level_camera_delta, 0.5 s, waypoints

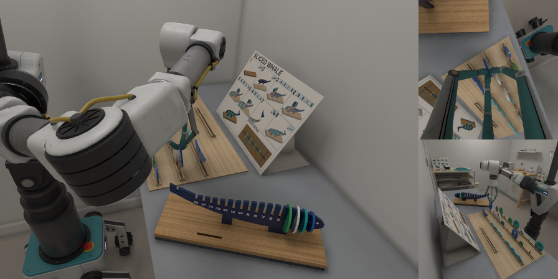R -58 460 600, 0 100 0, -75 0 66, 1, tips 0 -7 198, 8 5 200, -5 1 198. Base. Camera 1429, 3 59 81, 100 -5 0

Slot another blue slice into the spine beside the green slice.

R544390463500509501503t500511496i483489492m515498494 B500500500
